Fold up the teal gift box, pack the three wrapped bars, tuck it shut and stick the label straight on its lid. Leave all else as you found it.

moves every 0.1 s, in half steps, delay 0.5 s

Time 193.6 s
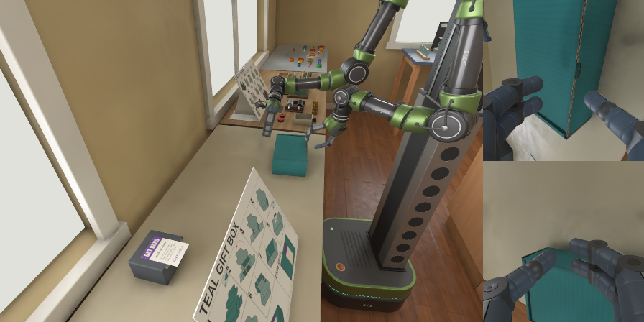C535 R528646513476585453507549587012t500485646i512514647m488514647e627591551 L576650497434574513573567487041t500530645i512471646m488472646e656594427

R474496478535468548500t500476500i500524500m500524500 L600480519538464475500t500497499i500502499m500502499
R474496478536466550500 L598480519538466475500t500487495i500510497m500510497
R474496478538466549500 L581482516534472478500t500498500i500502500m500502500
R475498480538466549500 L553488510523482484500t500488496i500510498m500509498
R475498480538466549500 Lt500503503i500499502m500499502
R473498482536466550500i500501500 Lt500496499i500504499m500504499
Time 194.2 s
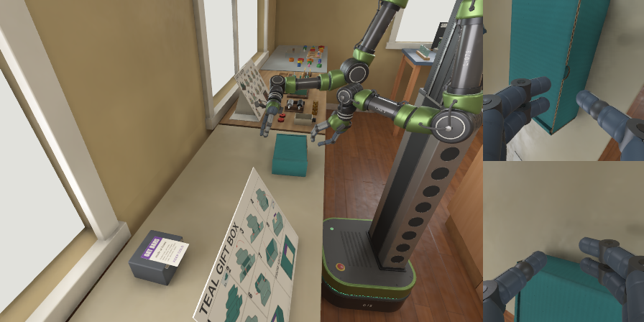C535 R525646511468586460492540591040t500471646i512528647m488528647e627591550 L584649498438577514578563501022t500520645i512481647m488481646e658593423

R473498482536466550500 L502500502t500486494i500512496m500512496
R475498482536466550500 Lt500503501i500498501m500499501
R475498482538466549500 Lt500507503i500495502
R475498480538466549500
R473498482538466549500
